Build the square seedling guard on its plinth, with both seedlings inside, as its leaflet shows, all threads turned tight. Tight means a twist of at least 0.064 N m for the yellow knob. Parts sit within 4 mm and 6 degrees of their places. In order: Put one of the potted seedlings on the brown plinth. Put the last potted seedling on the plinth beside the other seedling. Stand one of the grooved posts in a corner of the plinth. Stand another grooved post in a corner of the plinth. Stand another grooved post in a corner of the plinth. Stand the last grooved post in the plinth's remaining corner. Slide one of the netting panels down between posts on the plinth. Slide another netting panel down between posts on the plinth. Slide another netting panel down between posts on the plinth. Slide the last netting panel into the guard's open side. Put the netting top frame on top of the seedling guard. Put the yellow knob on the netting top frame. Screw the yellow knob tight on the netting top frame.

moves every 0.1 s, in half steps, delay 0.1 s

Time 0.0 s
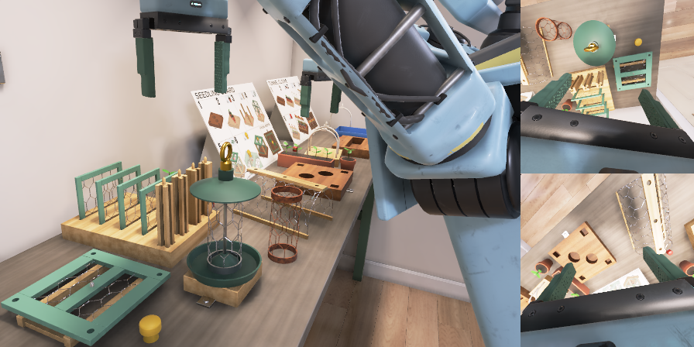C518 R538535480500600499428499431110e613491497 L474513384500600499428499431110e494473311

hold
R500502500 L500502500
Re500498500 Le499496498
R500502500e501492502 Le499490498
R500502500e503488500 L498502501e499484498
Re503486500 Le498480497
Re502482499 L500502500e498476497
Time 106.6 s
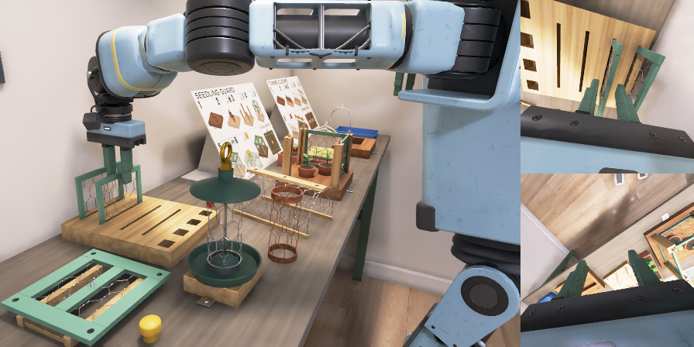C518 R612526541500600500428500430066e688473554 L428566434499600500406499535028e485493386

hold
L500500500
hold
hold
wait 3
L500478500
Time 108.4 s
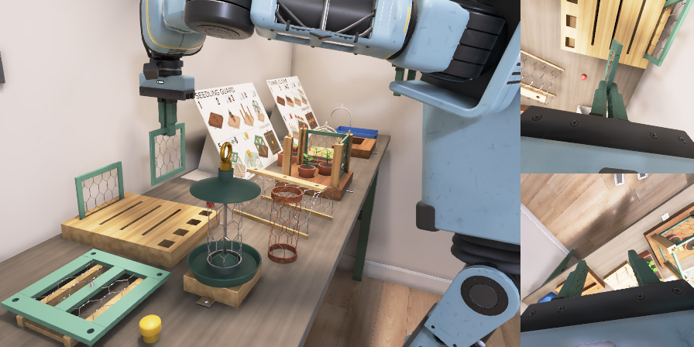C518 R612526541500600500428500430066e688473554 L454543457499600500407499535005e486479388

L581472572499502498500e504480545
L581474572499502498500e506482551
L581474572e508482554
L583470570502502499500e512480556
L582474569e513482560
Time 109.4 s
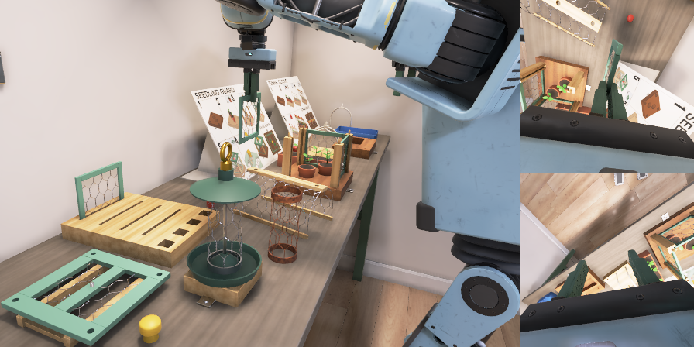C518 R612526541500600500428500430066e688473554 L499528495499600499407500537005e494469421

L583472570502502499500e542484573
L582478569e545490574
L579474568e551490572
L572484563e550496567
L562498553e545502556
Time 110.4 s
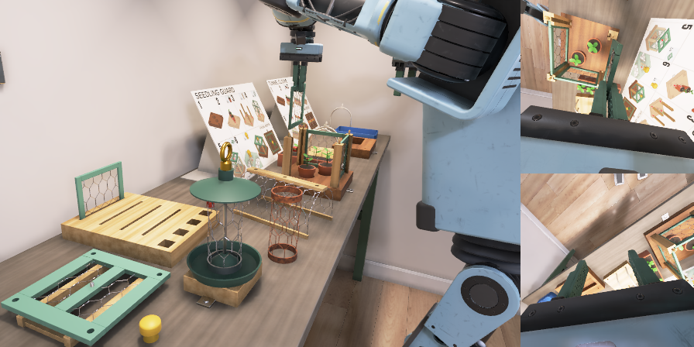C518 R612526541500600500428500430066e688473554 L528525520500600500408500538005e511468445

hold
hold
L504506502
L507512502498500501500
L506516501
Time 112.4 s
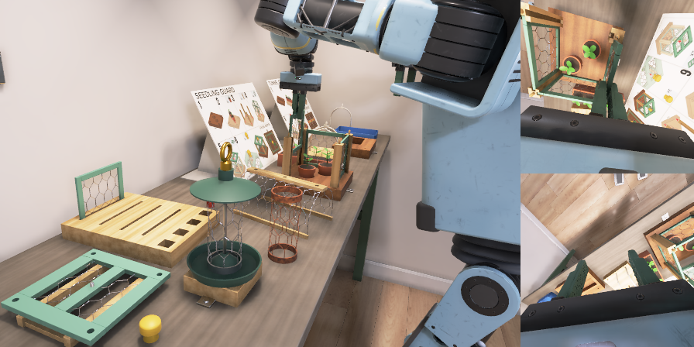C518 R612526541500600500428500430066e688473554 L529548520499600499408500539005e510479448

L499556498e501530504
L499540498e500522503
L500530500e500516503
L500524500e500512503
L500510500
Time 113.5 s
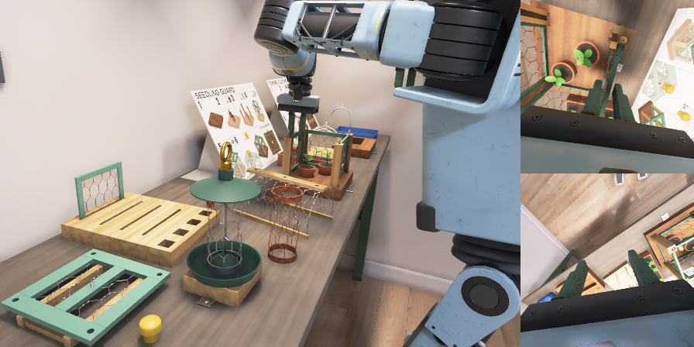C518 R612526541500600500428500430066e688473554 L529560520499600499408499539022e510485449

L500486500
L500466500
L495442496500500500506
L484424489
L464436472501500504500e478456464
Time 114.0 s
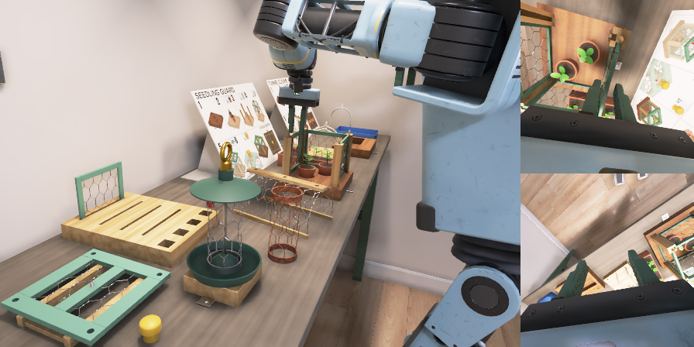C518 R612526541500600500428500430066e688473554 L528550520499600500408499539028e508479446

L436472451503500508500e461468444
L418498437503498508500e450484430
L411508432503498508500e449494426
L411508434503500510500e456494425
L412508433503500510500e462496426
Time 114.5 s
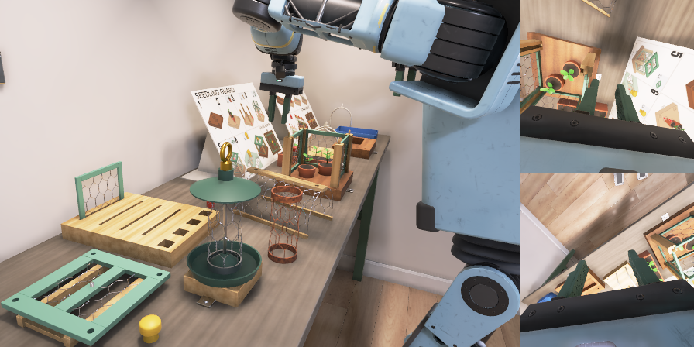C518 R612526541500600500428500430066e688473554 L509545505492600503408492538028e496474428

L412508433503498510500e466498425
L412508433503498510500e471502424
L414510435504500509500e476504425
L414508435504500509500e479504426
L412508433503498510500e483506428
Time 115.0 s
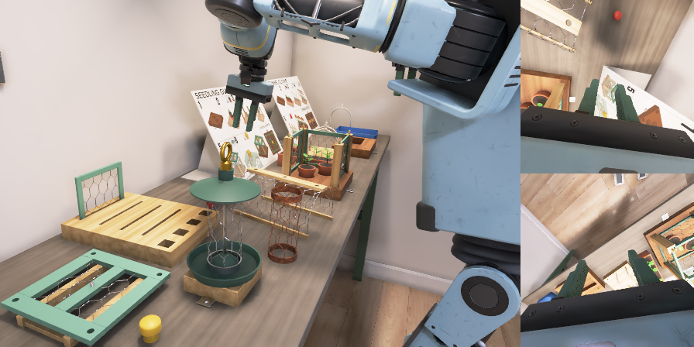C518 R612526541500600500428500430066e688473554 L485548487483598506409482537028e489475407

L414510432503498510500e487510430
L412504433503498510500e492508429
L412508433503498510500e494510432
L412510433504500509500e495514436
L412506433504500509500e499512438
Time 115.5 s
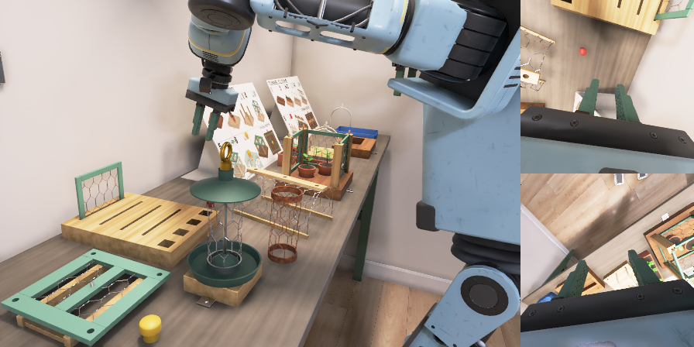C518 R612526541500600500428500430066e688473554 L461550468474596509410472535028e486478388

L414508432503498510500
L414506435503498510500
L412508433504498509500
L412508433504500509500e506512458
L418506437503500510500
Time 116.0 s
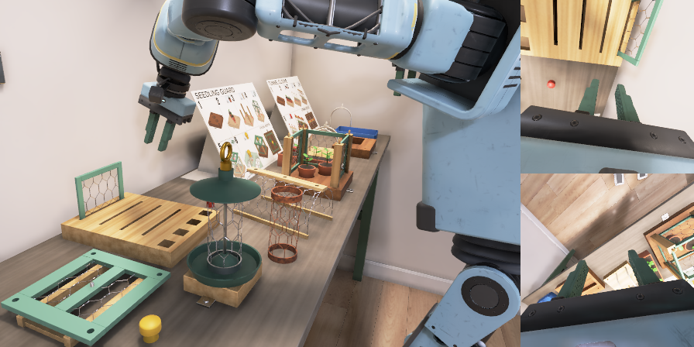C518 R612526541500600500428500430066e688473554 L437552450466593513413463533028e487482374

L424504442503498510500
L440508453503498508500
L458504467504500505500
L477500482
L490500493
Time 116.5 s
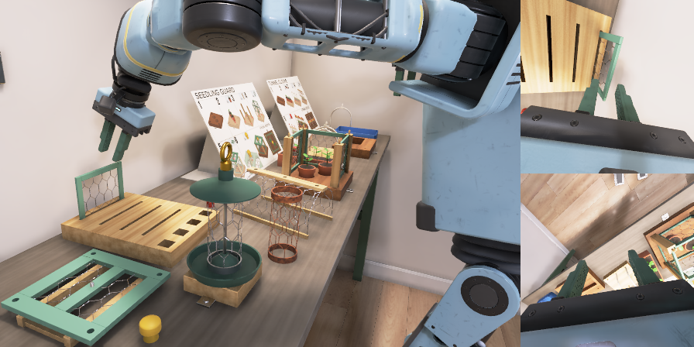C518 R612526541500600500428500430066e688473554 L420553437460590515415457531028e488485370

hold
hold
hold
hold
L495516504500500503500
L488532507
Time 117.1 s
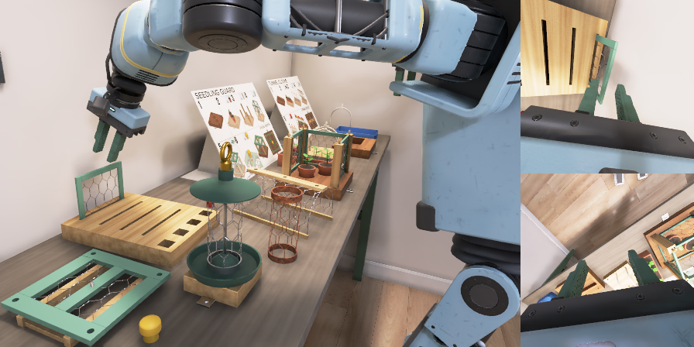C518 R612526541500600500428500430066e688473554 L419554437459590515416456531028e488485370

L483540508
L483538508e495508526
L486532505
L488524504501500502500
L492516503
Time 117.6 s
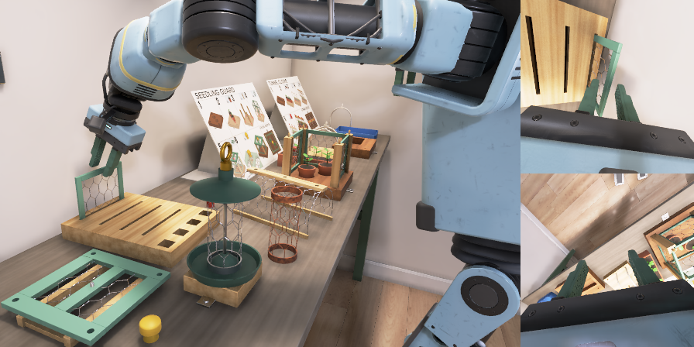C518 R612526541500600500428500430066e688473554 L415563439459590515416456531028e486488376

hold
hold
L502498499500500500496
hold
L499500498
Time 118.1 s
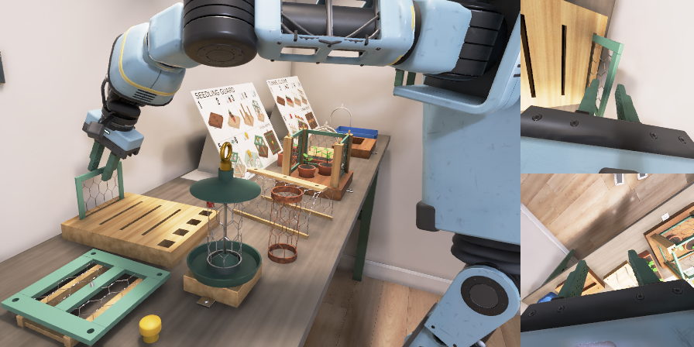C518 R612526541500600500428500430066e688473554 L415565439458589515416455531024e486489377

L500500500500500500496
hold
L500500500500500500496
hold
L500500500500500500496
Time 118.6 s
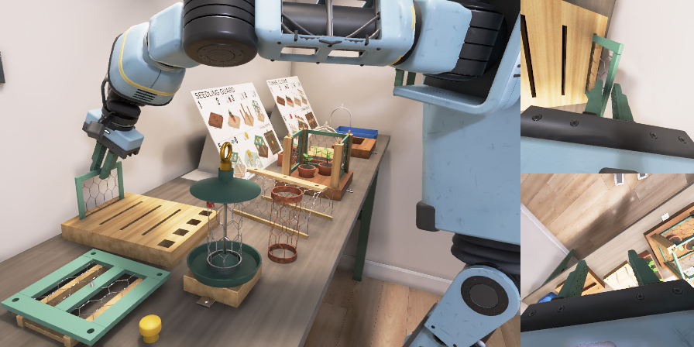C518 R612526541500600500428500430066e688473554 L415565439458589515416455531016e486489377

hold
L500500500500500500497
hold
L500500500500500500497
hold
hold
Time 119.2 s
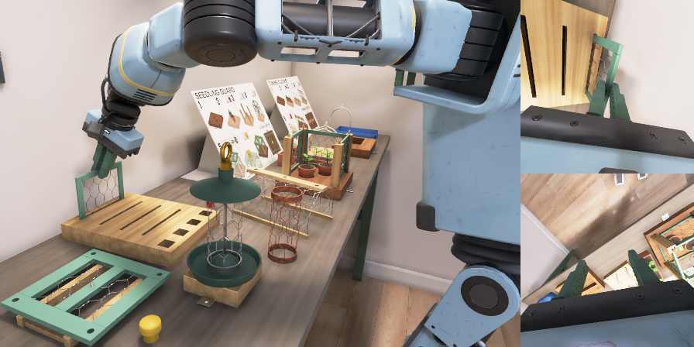C518 R612526541500600500428500430066e688473554 L415565439458590515416456531009e486489377

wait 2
L502490499499500496500
L504480499497500492500
L506474498496500488500
L512476496494500485500
L518480494494500482500
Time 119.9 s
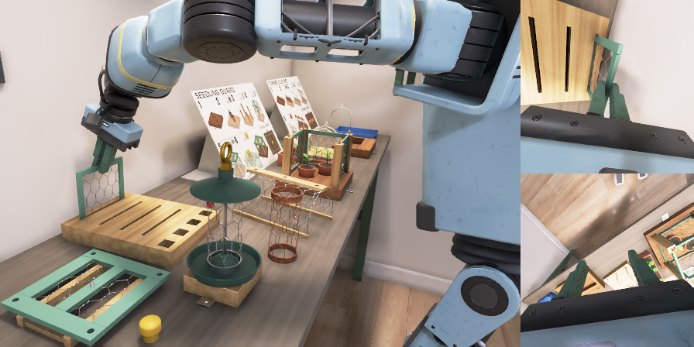C518 R612526541500600500428500430066e688473554 L416560438465593513413463532008e486487378

L521482492493498480500
L520486493494500485497
L515486496496500488500
L510474497497498492500
L511458504499496496500
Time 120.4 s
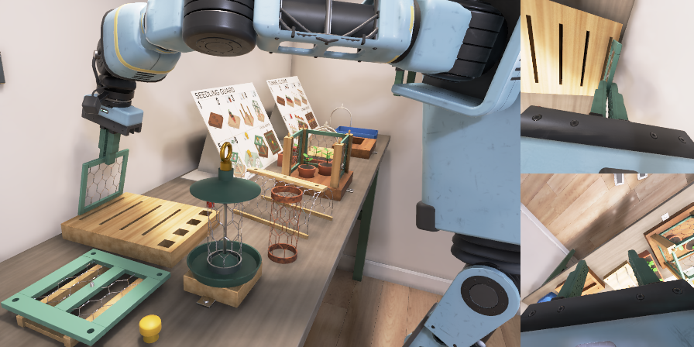C518 R612526541500600500428500430066e688473554 L421556437479598508409478534005e486485379

L533454518502488496506e504472489
L561456532504478495500
L580464540504472495500
L589470546505468494500
L590476547504466492500e504478502
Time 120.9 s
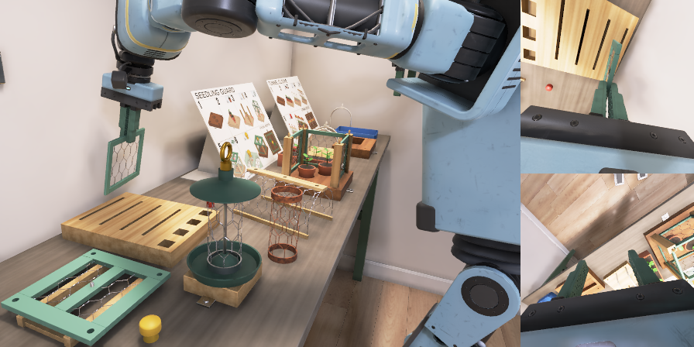C518 R612526541500600500428500430066e688473554 L436544444482598507403481516005e487479376

L592476549504466492500e502476513
L592476549504466492500e502478516
L593478548504466492500e501480522
L593478548504466492500e500480527
L592474549502464493500e501480532
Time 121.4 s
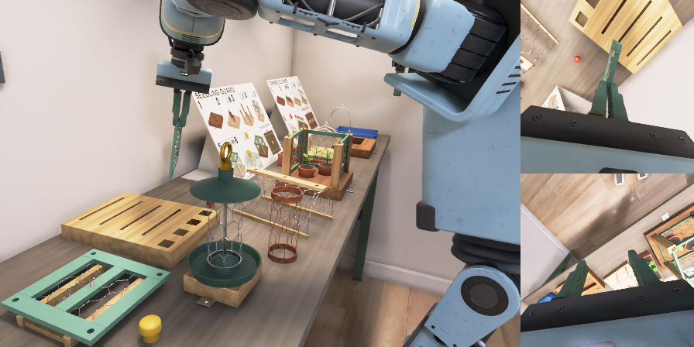C518 R612526541500600500428500430066e688473554 L461538457486599505402487484005e488472381

L590476547502464493500e503476540
L592474549502466493500e505472544
L593476548502466493500e506476548
L593476548502466493500e508476551
L592476549502466493500e512472553
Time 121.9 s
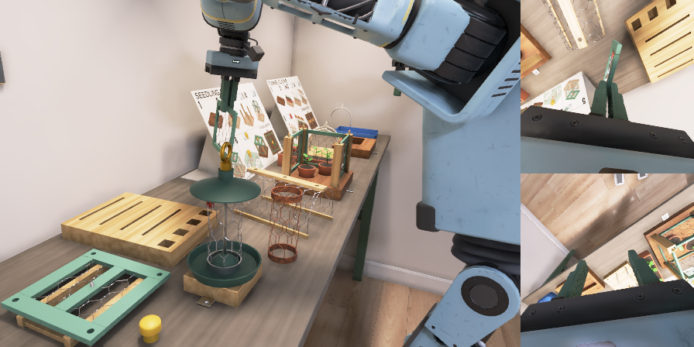C518 R612526541500600500428500430066e688473554 L489530471490599503414493450005e489466394

L590476547501466492500e515472556
L592476549501464494500e518472561
L593476548501464494500e522472563
L592474546501466494500e527472562
L590474547501466494500e531474564
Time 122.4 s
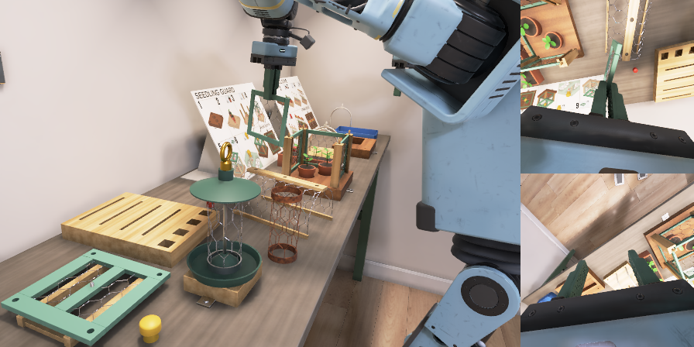C518 R612526541500600500428500430066e688473554 L514524484495600501434498425005e495458411

L592476549500466493500e536472565
L590478547500466493500
L581490542499470496500
L566504535500474497500
L540518520500484497500
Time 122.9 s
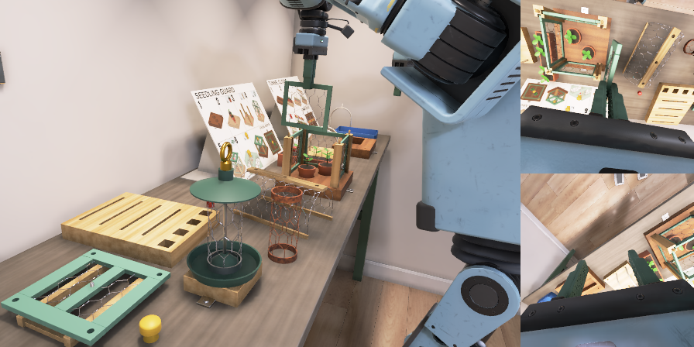C518 R612526541500600500428500430066e688473554 L535520495499600500457499410005e505453427

L513526508
L500518500
L499506498
hold
hold
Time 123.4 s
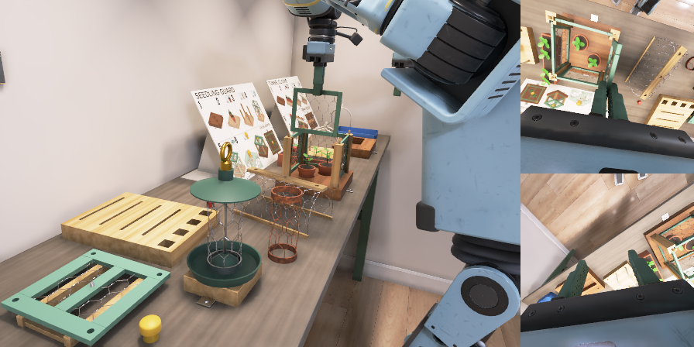C518 R612526541500600500428500430066e688473554 L538524497500600500461500408005e505454429

L500506500500502500490
L499514498500502497500
L499518498
L500518500
L501516502
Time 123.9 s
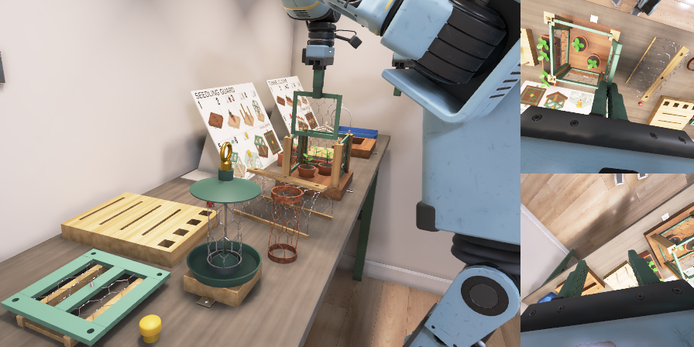C518 R612526541500600500428500430066e688473554 L538527497501600500461500408005e504456430

L500514500e504498505
L500514500e502498503
L500512500
hold
hold
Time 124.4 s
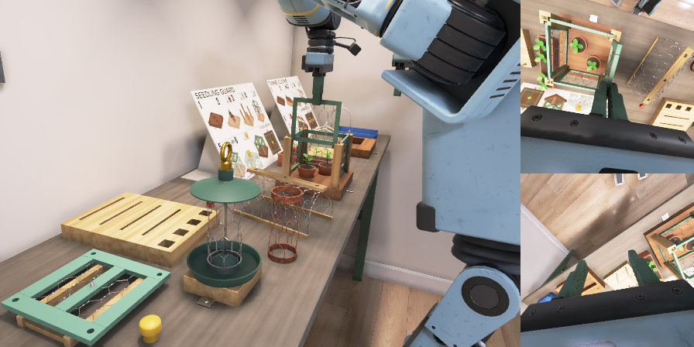C518 R612526541500600500428500430066e688473554 L538530497501600500461500408005e504457430

L500500500
hold
L500504500
L500520500
L500540500
L500560500
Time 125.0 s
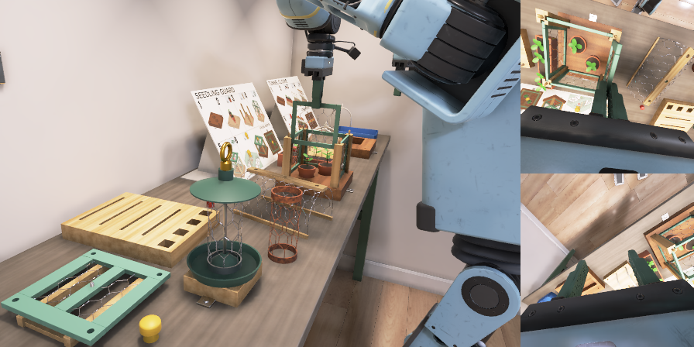C518 R612526541500600500428500430066e688473554 L538535497501600500461500408005e504459431

L500574500
L502578499e499534518
L502572499
L500554500
L499540498
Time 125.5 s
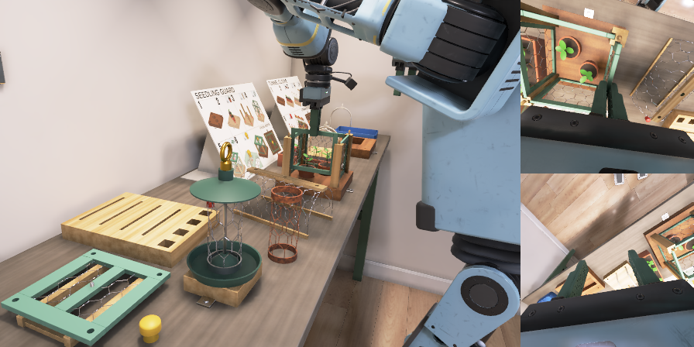C518 R612526541500600500428500430066e688473554 L539554497501600500461500408005e503468436

L499528498
L500522500
L500512500
hold
hold
L500502500498500501517
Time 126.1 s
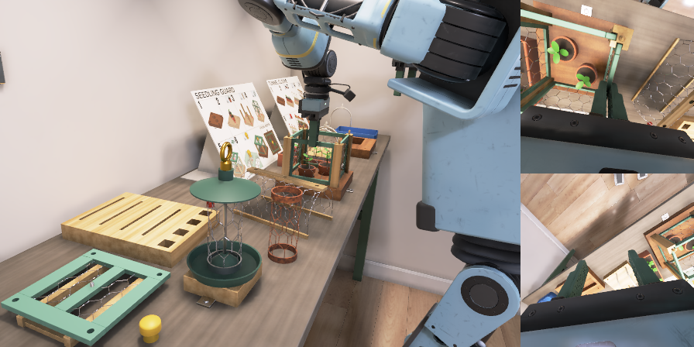C518 R612526541500600500428500430066e688473554 L538558496501600500461501408005e502471437

hold
L500502500
hold
L500488500
L500468500
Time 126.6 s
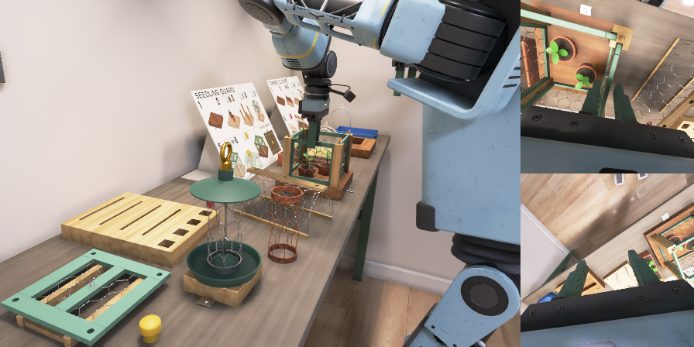C518 R612526541500600500428500430066e688473554 L538559496501600499461500408022e503471437

L496446498500498500514e500466483
L492428493500496500500e498456474
L474434479500490500500e488462457
L446466455500478500500e473478438
L427490440500468500500e465488424
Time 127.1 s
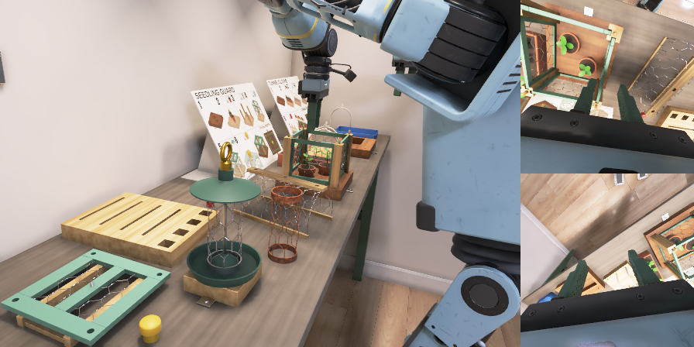C518 R612526541500600500428500430066e688473554 L534544493500600500466500406036e500462427

L422504433500466500500e464500422
L424506435500466500500e467504420
L424506435498464501500e473506420
L422504436498464501500e480504420
L421508434498466501500
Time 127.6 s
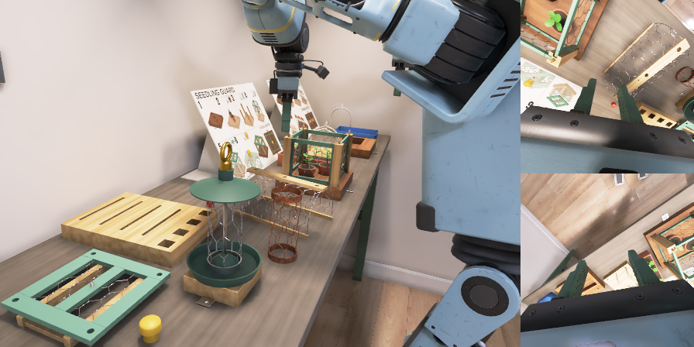C518 R612526541500600500428500430066e688473554 L513544475500600500499500400036e492463404

L426508438500468500500e481528422
L435508444500472500500e483534428
L448504457498478501500
L463500470498484501500
L480500483500490500500e498514477
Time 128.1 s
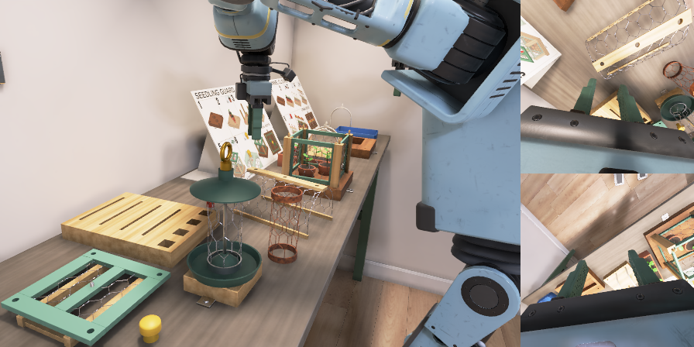C518 R612526541500600500428500430066e688473554 L496546461500600500525500403036e488468387

hold
hold
hold
hold
L500500500 B500500505
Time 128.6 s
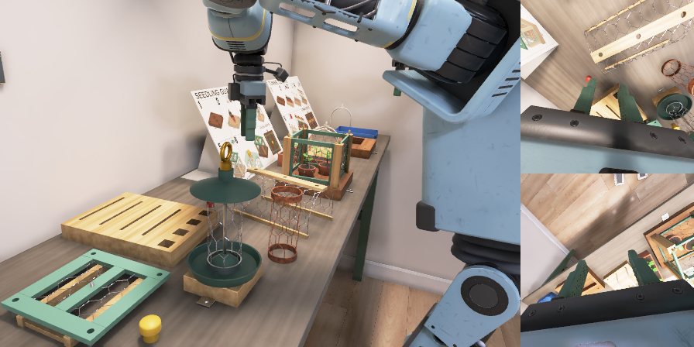C518 R612526541500600500428500430066e688473554 L494546459501600500528500404036e488470386

B500499519
B499499537
B499499550
B499499554
B500499549
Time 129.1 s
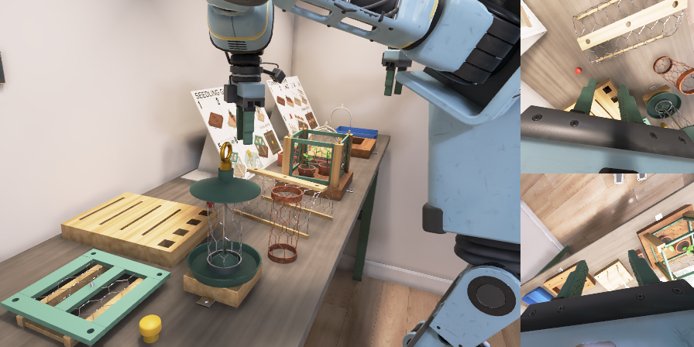C518 R599526539500600500437500422066e670473562 L492546444500600500539500408036e496470368

B500499535
B500499516
hold
hold
hold
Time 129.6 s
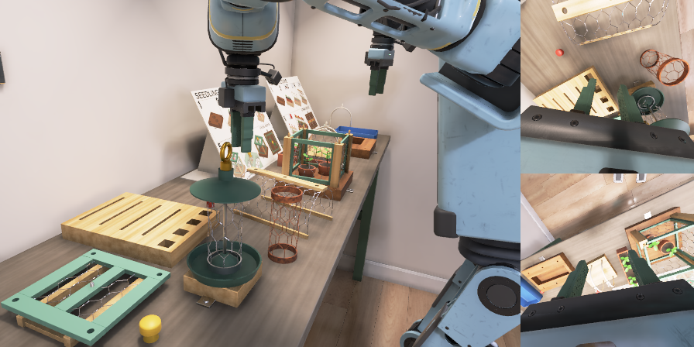C518 R590526538500600500444500417066e662473566 L492546434500600500547500412036e501470361

hold
L485506483500494500500
L470512463500488500500
L453518442500484500500e508534450
L440520429500480500500
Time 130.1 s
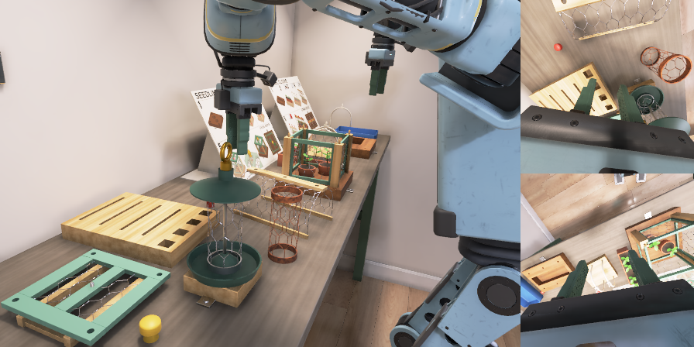C518 R590526538500600500444500417066e662473566 L488548429500600500552500414036e502473354

L434524421500476500500
L432524417498474501500
L432526417498474501500
L430524418500474500500
L430524418500474500500
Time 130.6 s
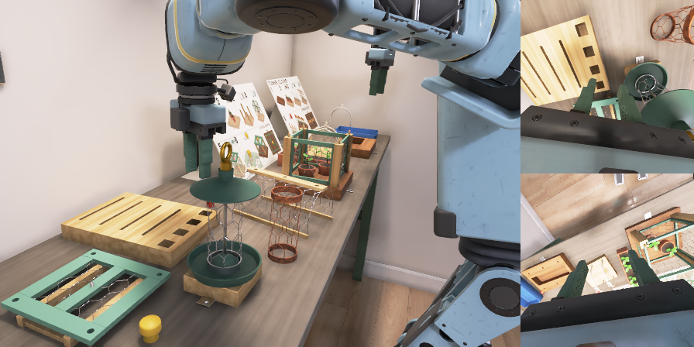C518 R590526538500600500444500417066e662473566 L469554407501600500570500429036e506481341

L432526417499476503500
L433526419499476503500
L432524417500474500500
L430524418500474500500
L432526421498476501500
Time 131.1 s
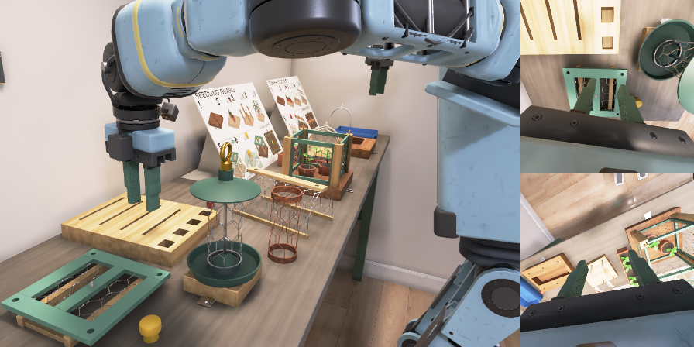C518 R590526538500600500444500417066e662473566 L450561384501600501585500448036e508486338

L442534432499478503500
L455544446499482503500
L474544468
L490534489500498500500
L498518501
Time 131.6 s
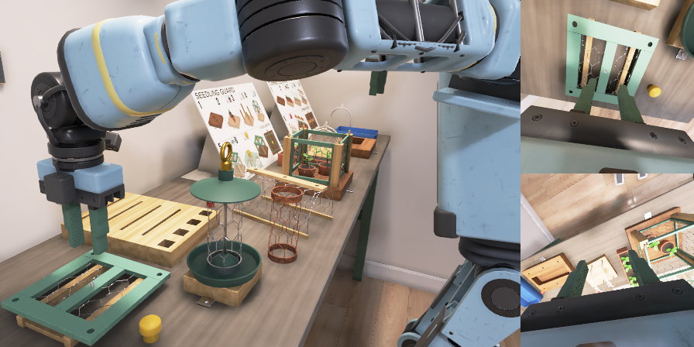C518 R590526538500600500444500417066e662473566 L438571370500600500592500461036e505491342

L501506502
hold
hold
L499516503e495502509
L497532504e491506518
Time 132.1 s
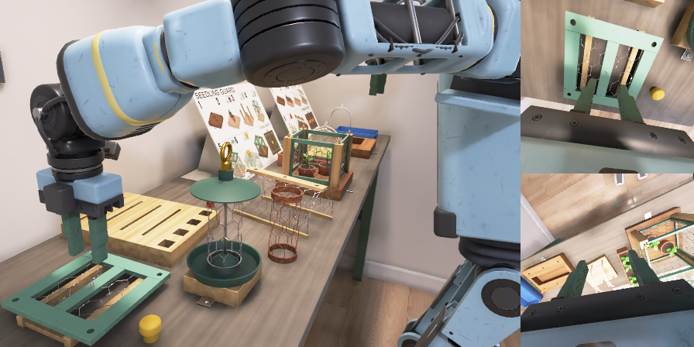C518 R590526538500600500444500417066e662473566 L439573370500600501592500461036e505492343

L498538505
L499538503
L501538502
L500534500
L500530500
